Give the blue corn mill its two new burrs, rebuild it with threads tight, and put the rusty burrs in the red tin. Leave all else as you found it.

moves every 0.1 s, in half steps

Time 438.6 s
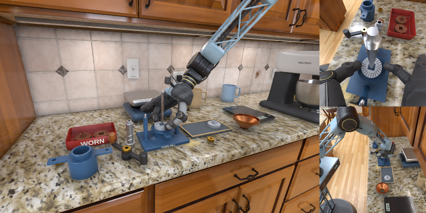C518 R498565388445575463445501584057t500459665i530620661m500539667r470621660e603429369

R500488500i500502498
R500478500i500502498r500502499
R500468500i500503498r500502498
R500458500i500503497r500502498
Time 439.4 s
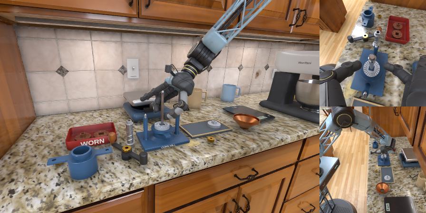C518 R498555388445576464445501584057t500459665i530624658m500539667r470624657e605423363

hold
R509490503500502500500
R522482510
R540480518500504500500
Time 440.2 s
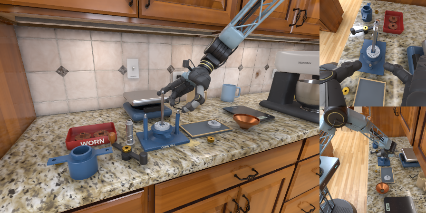C518 R517550397443576468452501588057t500459665i530624658m500539667r470624657e615419361

R592502541498510501500
R592506543500512500500
R592510543500512500500
R592514541499512498500e537498503
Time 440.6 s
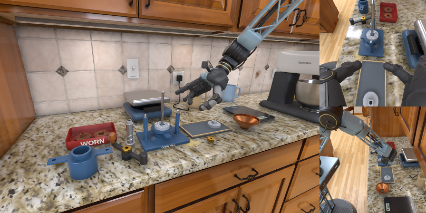C518 R536552406440575473460501591057t500459665i530624658m500539667r470624657e626417360

R590518542499512498500e535502505
R587526541500510500500e537508511
R585534539500510500500
R572538533500508500500
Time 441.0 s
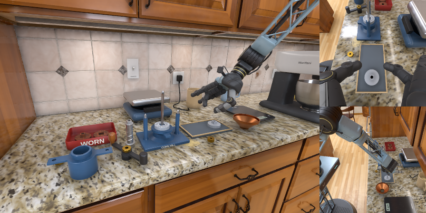C518 R552557414438575477466501594057t500459665i530624658m500539667r470624657e634419362

R554542524500506500500
R533540516499504498500
R518536509499504498500
R505520503
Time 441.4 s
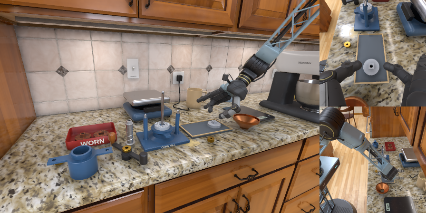C518 R560566418437575479470501595057t500459665i530624658m500539667r470624657e638423367

R502508499
hold
hold
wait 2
R497510497
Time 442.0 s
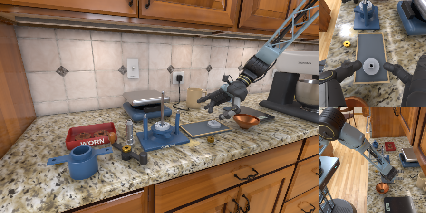C518 R560566418438575479470501595057t500459665i530624658m500539667r470624657e638424368

R494522494
R492530494
R495530497
R497530499
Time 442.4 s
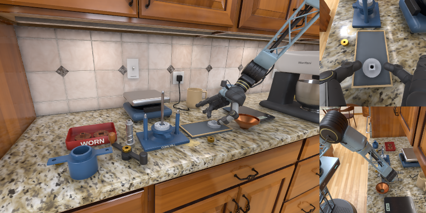C518 R559572417438575479470501595057t500459665i530624658m500539667r470624657e638427371

R499526498
R502520499
R502514499
hold
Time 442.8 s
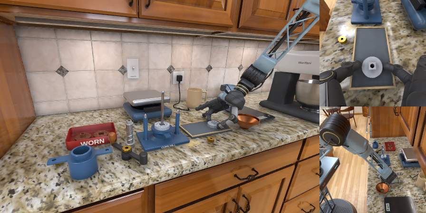C518 R559576417437575479470501595057t500459665i530624658m500539667r470624657e639430374

hold
hold
Rt500504495m500497495
Rt500505493m500495493
Rt500504494m500495494
